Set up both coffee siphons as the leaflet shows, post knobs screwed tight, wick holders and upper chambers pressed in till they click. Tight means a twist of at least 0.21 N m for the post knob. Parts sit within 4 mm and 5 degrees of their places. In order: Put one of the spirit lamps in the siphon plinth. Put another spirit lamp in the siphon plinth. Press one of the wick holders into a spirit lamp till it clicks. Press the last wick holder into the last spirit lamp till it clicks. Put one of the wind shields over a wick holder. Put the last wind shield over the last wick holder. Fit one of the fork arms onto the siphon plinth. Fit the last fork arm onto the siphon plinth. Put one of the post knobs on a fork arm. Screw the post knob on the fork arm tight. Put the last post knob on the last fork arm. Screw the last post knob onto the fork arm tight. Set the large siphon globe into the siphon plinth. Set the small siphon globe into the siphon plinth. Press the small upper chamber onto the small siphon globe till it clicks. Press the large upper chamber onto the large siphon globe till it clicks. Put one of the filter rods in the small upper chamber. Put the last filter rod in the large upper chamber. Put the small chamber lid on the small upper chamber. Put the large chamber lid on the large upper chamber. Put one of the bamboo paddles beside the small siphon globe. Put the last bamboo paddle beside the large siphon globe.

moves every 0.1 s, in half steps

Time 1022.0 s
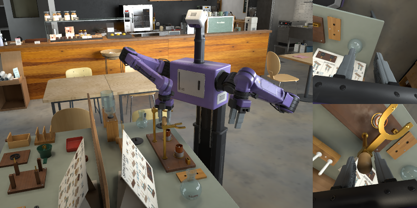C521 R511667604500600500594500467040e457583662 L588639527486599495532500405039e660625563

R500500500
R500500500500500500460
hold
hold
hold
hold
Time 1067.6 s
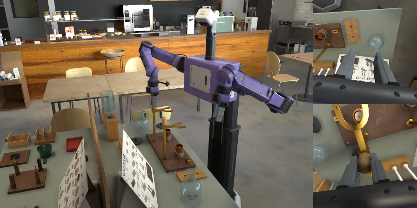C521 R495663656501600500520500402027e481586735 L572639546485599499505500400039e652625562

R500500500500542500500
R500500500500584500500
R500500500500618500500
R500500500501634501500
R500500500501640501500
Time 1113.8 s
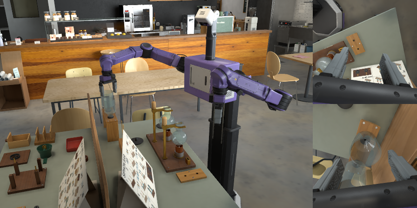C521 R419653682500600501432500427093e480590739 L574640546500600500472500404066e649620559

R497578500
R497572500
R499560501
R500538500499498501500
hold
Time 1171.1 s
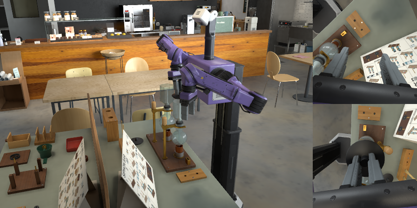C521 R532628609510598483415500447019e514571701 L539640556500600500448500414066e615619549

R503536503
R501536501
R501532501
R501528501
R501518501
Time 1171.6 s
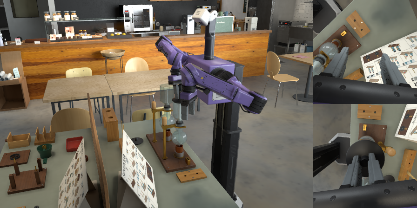C521 R532635609510598483415500447019e512573701 L539640556500600500448500414066e615619549

hold
hold
hold
R500502500500500500516
hold
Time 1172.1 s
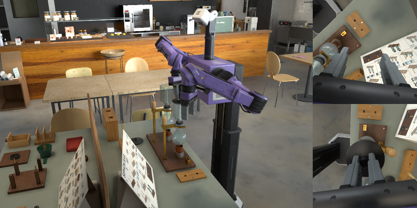C521 R532636609511598483415500447020e511574701 L539640556500600500448500414066e615619549

hold
hold
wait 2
R499462501
R494430506
R473418523501488501500
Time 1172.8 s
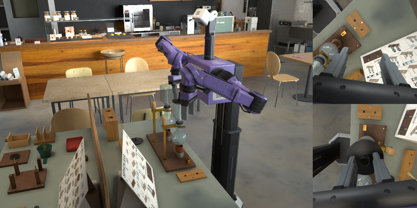C521 R532633609510598483415500447035e512572701 L539640556500600500448500414066e615619549

R447432545504476502500
R421462565506464503500
R402486577506456503500
R395504584506450503500
R392512586507448504500
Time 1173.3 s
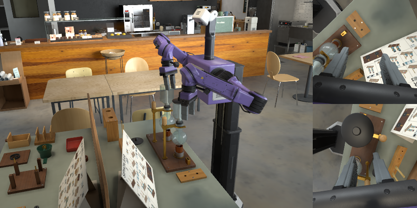C521 R518624621512599488429500429035e508570711 L539640556500600500448500414066e615619549

R395514587506448506500e473502562
R395514587507448507500
R392514586505448509500
R392514586504448507500
R390514585504448507500
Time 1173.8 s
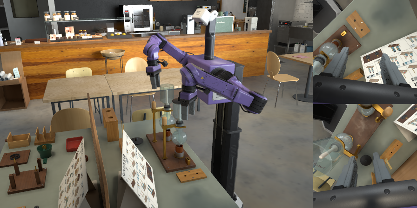C521 R497627637510599495458500409035e503571723 L539640556500600500448500414066e615619549

R390516585504448507500
R390518585503448509500
R392522584503448509500
R398536581503448509500
R403556575503448509500
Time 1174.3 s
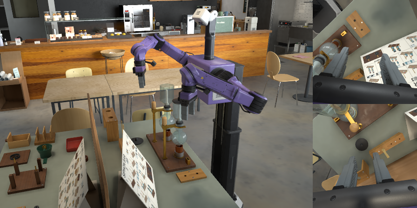C521 R476631653506600499492500400035e500574733 L539640556500600500448500414066e615619549

R419580563501448507500
R435600551500450508500
R455618534500456508500
R475632521498464507500
R488644511498476504500
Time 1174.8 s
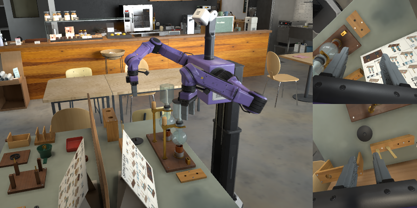C521 R463650663501600500524500403035e495582739 L539640556500600500448500414066e615619549

R496650504
R499652501
R501654501
R503654500
R501654501
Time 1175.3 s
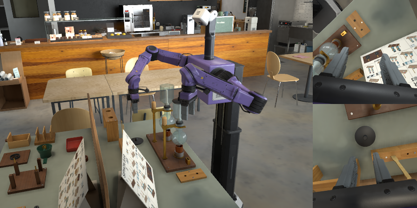C521 R463680663501600500530500404035e490596737 L539640556500600500448500414066e615619549

R503654500
R501652501
R503636500
R500614500
R500576500
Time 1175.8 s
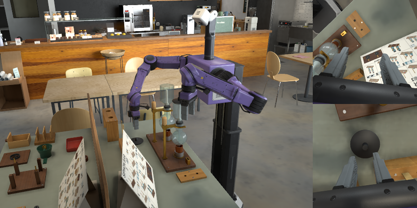C521 R463708663501600500530500404035e488612732 L539640556500600500448500414066e615619549

hold
hold
hold
hold
R500526500
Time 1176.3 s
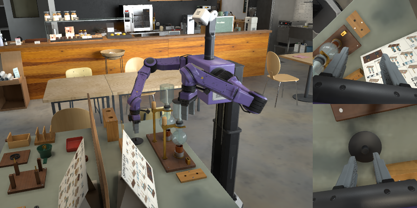C521 R463713663500600500529500404035e488615731 L539640556500600500448500414066e615619549

R500550500501500501500
R500570500
R500576500
R500568500
R500556500
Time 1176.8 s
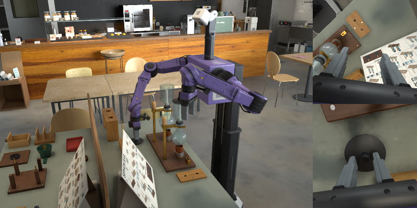C521 R463726663500600501529501404035e488622728 L539640556500600500448500414066e615619549

R500536500
hold
hold
hold
hold
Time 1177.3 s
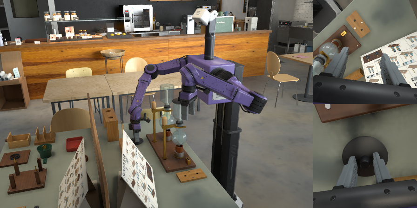C521 R463729663500600501529501404035e489626726 L539640556500600500448500414066e615619549

R500500500500500500465
hold
hold
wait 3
R500482500
R501460499
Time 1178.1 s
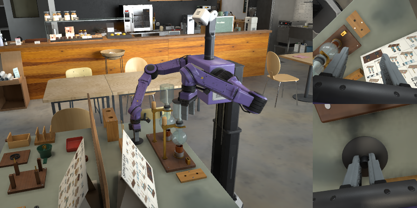C521 R463729663500600501529501404019e489625726 L539640556500600500448500414066e615619549

R503426500
R508398500
R513374502
R517362500
R520354500
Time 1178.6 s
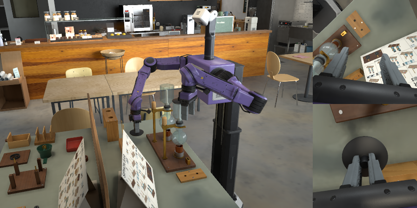C521 R464710663499600500529500404019e488612732 L539640556500600500448500414066e615619549

R520350500
R521348499
R523350501
R521350499
R523350501
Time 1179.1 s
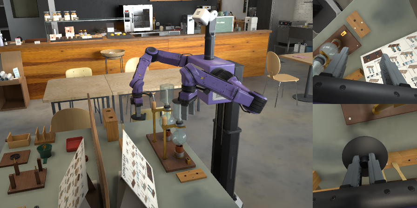C521 R468681663499600500529500404019e490595738 L539640556500600500448500414066e615619549

R520348500
R520348500
R520348500
R523348501
R530350499
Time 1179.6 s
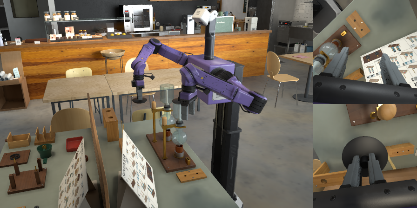C521 R472651663499600500529500404019e495581742 L539640556500600500448500414066e615619549

R541354500499500499500
R562366499e544436511
R585382499
R610410497
R630436498
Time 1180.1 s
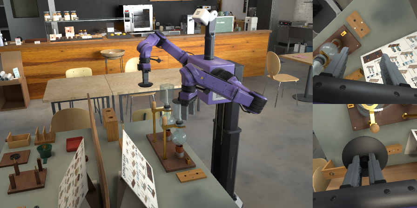C521 R484626663499600499529500404019e503569745 L539640556500600500448500414066e615619549

R642464498
R644482498
R632494499
R612498498
R576500499
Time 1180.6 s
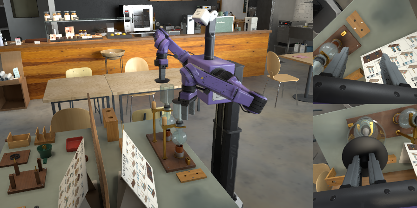C521 R510622662499600500529500404019e508565747 L539640556500600500448500414066e615619549

hold
hold
hold
hold
hold
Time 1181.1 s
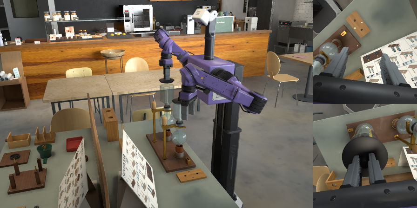C521 R515622662500600500529500404019e508564746 L539640556500600500448500414066e615619549

R503514500501498499500
R503528500
R503538500
R500538500501500499500
R500532500
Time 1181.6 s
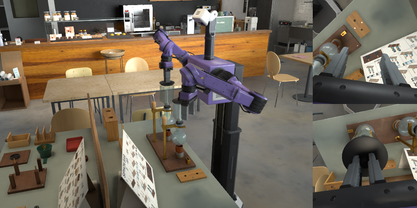C521 R516627662501600501530500405019e506566745 L539640556500600500448500414066e615619549

R501528501
R501520501
hold
hold
hold
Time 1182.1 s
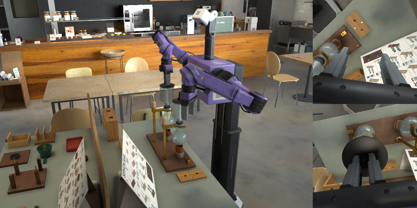C521 R516630662501600501530500405019e505567745 L539640556500600500448500414066e615619549

R500502500500500500516
hold
hold
hold
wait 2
R500462500 L474510522501492501500
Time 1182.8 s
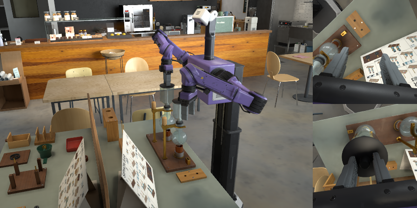C521 R516630662501600501530501405035e505567745 L539640556500600500448500414066e615619549

R497428506500502500500 L445520544501486501500
R485416534500510500500 L415530567501478504500
R471432571499520501500 L398536581501474504500
R456466608498532504500e531504608 L389540589501472507500
R447494630500540506500 L385542593501470507495
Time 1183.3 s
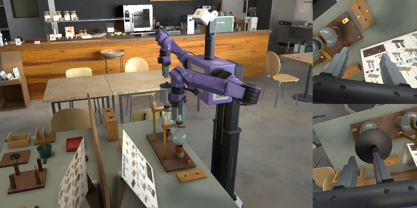C521 R513618670500600500522500402035e510565754 L525645567499600501461500408066e605606547

R444514642500546506500 L384542596503470509500
R444522644500548506500 L385542593503470509490
R446526643501548507500 L385542593503472509500e378436531
R446530643503548506500 L385542593503472509496e372452539
R446532643504548507500 L385542593503470509500
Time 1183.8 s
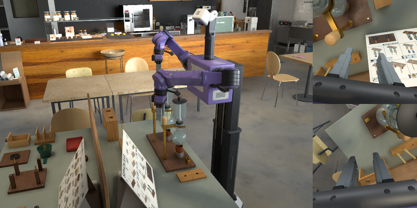C521 R501622698496600500491499400035e517574780 L502653585496600500480499402052e581589552

R444534644504548507500 L386542595503470509495
R444538644504548507500e546606592 L386542595503470509500
R446540643504548507500e543618580 L385542593503470509495
R444542642506548506500e541626569 L385542593501470510500
R444544642506548506500 L385542593500470508495
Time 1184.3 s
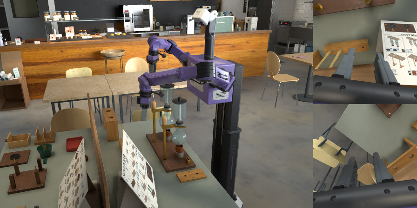C521 R490629725492600503460499408035e527595799 L480661603492600500500500400042e556585565

R446546643507550504500 L385542593500470508500e390522594
R447546642506550506500 L385542593500470508495
R450544636507548504500 L386542595500470508500
R455542621507542504500 L389540592500472508496
R470530587506530503500e532542511 L400536581501474507500
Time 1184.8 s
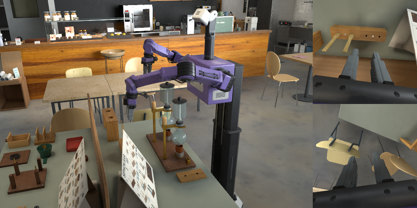C521 R480637752490599508433499426035e536616805 L458670620488599497520499402028e536590585

R482518550e518518505 L416530569501478507500
L445520547
L471512525501492504500
hold
hold
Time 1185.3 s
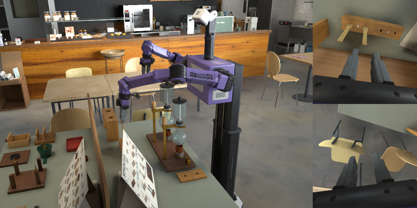C521 R477639758490599510428500431035e538619806 L447674629486599496529500404028e528597598

L499500501
hold
L500504503
L500524503500496500500
L503548503500494500500
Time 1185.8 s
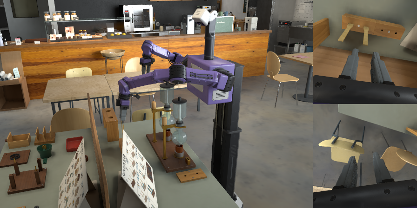C521 R477639758490599510428500431035e538619806 L447675629486599496530500405028e528597598

L503568503e491534505
L503576503e490542504
L501570501
L500558500
L500536500499500501500
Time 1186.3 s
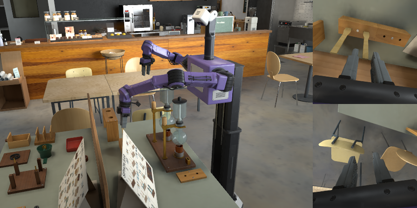C521 R477639758490599510428500431035e538619806 L447688630486599495532500405028e526604600

L500518500
hold
hold
hold
L500500500500500500472
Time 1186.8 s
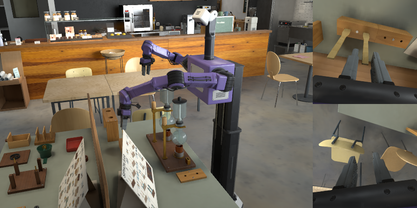C521 R477639758490599510428500431035e538619806 L447690630485599495532500405028e526605600

hold
hold
hold
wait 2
L501484499
L501464499
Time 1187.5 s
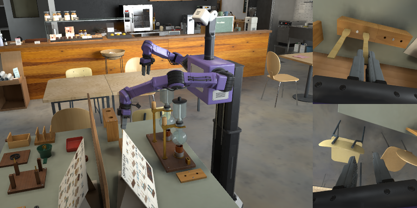C521 R477639758490599510428500431035e538619806 L447689630485599495532500405011e526605600

L501442499
L503426497
L513406490500496500500e519448476
L525394479500492500500
L538406470501478499500
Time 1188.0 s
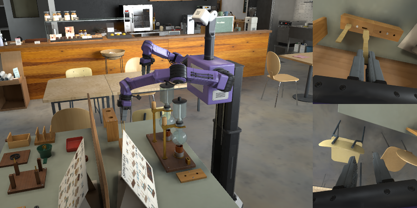C521 R477639759490599510428500431035e538619806 L449673628485599494534500406011e529596597

L545430463501466499500
L552458459500456497500
L555476456500450497500
L556488455500448497500e533458468
L558496453500448497500e533464468
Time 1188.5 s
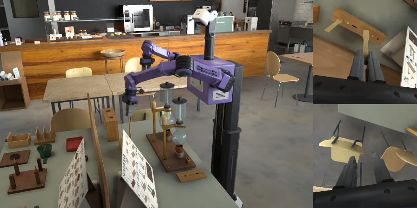C521 R477639759490599510428500431035e538619806 L459665620488599491560500420011e536584590

L559498452499448499500
L561500451500448500500
L559500452500448500500
L559500452500448500500
L559500455500448497500e536470480
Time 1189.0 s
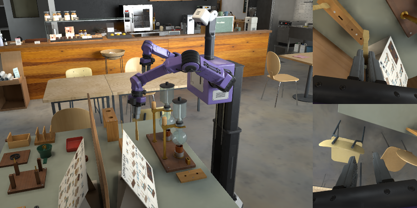C521 R477639758490599510428500431035e538619806 L470665611491599487584500446011e543577585

L559500455500448497500e536472480
L559500455501448499500e537472481
L561500453500448500500e539472483
L559500455500448500500e539472485
L559500455499448499500e539474485
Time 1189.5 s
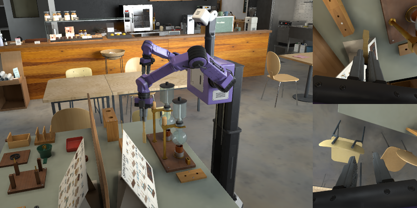C521 R477639758490599510428500431035e538619806 L482665602496599486598500479011e551571581

L559500455499448499500
L559500455499448499500
L559500455500448500500
L559498455501448499500
L559498455501448499500e541482485
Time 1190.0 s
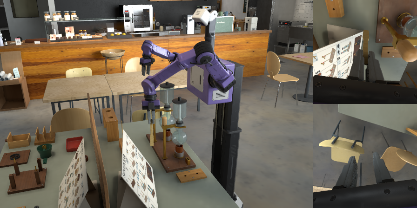C521 R477639758490599510428500431035e538619806 L493665593502599485599500514011e559566579

L559500455501450499500e541484485
L559500455499450499500e540484487
L559500455499450499500e540482490
L559500458499448499500e538478500
L559500458500448500500e532470516
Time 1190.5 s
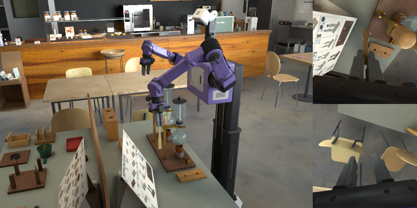C521 R477639758490599510428500431035e538619806 L505665585507599487588500547011e567562577

L559500458500448500500e527460535
L558500456500448500500e521456549
L558500456499448499500e516458554
L559500458499448499500e510462557
L560500459499450499500e506466558
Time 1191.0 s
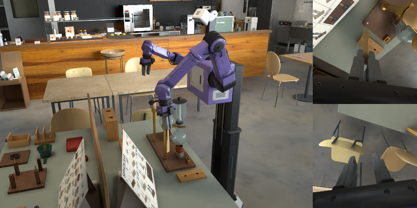C521 R477639758490599510428500431035e538619806 L516666576511599490567500574011e571555585

L559502463500452500500e503470555
L543502473500464500500e500480541
hold
hold
hold
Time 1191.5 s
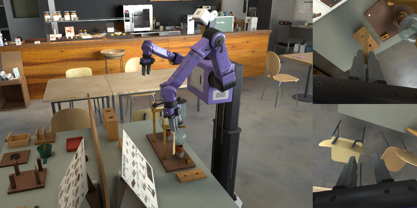C521 R477639758490599510428500431035e538619806 L523666572513599493551500586011e572551592

hold
hold
L523504495500484500500e497494520
L543510493500470500500e493488537
L560518496500456500500e487486553
L564522506500452500500e480488560
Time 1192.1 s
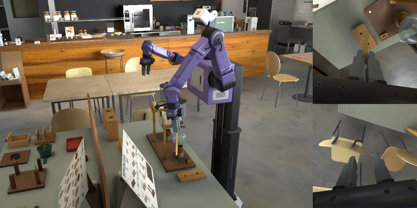C521 R477639758490599510428500431035e538619806 L528667571514599495541499591011e571550596

L562526518499448499500e473494564
L556530530499448499500e467498567
L547532541499448499500e463502566
L540534548500448500500e462506564
L536534552500448500500e460510563
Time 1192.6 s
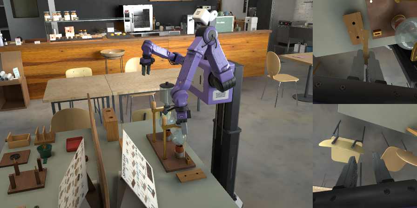C521 R477639758490599510428500431035e538619806 L538673577515599499507500600011e565549609

L531534556500448500500e466512552
L528534556500450500500e475510538
L526532556500452500500
L519524540500464500500
hold
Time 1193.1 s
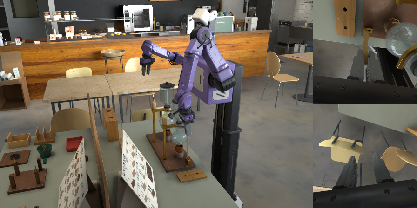C521 R477639758490599510428500431035e538619806 L544680588515599504474500597011e559551617

hold
hold
L501500501
hold
L501502501
L500512503
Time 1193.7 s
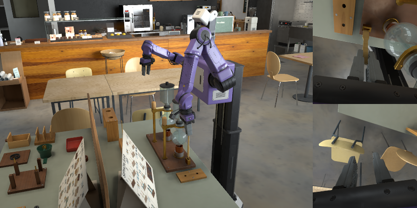C521 R477639758490599510428500431035e538619806 L544680589515599504470500595011e559551617

L501522504
L498528504501500501500
L500528503
hold
hold
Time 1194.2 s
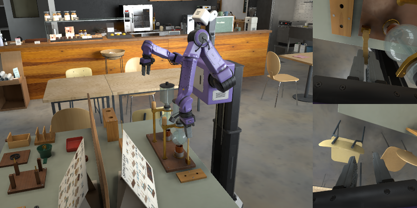C521 R477639758490599510428500431035e538619806 L544685590514599505470499595011e556553614

hold
hold
L500514500
L500526500
L500534500
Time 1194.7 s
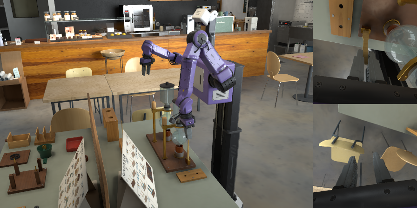C521 R477639759490599510428500431035e538619806 L544687590514599505470500595011e554554613

L500534500
L500524500
L500514500
hold
hold
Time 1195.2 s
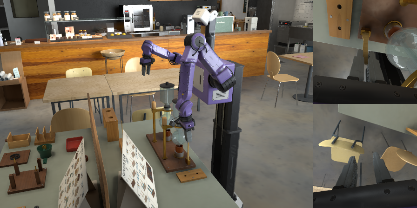C521 R477639758490599510428500431035e538619806 L544691590514599505470500595011e551557609

hold
hold
L500502500500502500510
hold
L500502500500500500507
hold
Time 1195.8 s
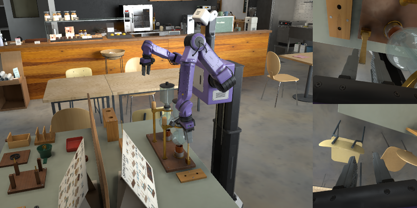C521 R477639758490599510428500431035e538619806 L544691590514599505471500596028e551557609

hold
hold
hold
hold
hold
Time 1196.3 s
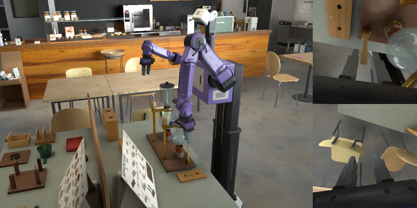C521 R477639758490599510428500431035e538619806 L544691590514599505470500595028e551557609

hold
hold
R490510466500504500500 L500462500
R479520432500508500500 L500428497500502500500
R469530397501512501500 L499416490500514500500
